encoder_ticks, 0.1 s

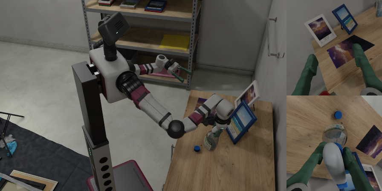R joints 20 67 93 82 -103 40, 424 -466 1072, 7 24 -97, 45 86 24, 32. L joints 30 11 52 -88 62 -98, 575 57 1028, 42 -88 -22, -91 -41 -9, 78. Torso joints 872. Camera -368 -1284 2242, 32 69 -65, 89 -45 -3
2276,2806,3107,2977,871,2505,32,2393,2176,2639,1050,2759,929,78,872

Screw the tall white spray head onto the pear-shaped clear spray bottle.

2224,2870,3070,2987,901,2480,0,2393,2176,2640,1049,2758,930,78,872
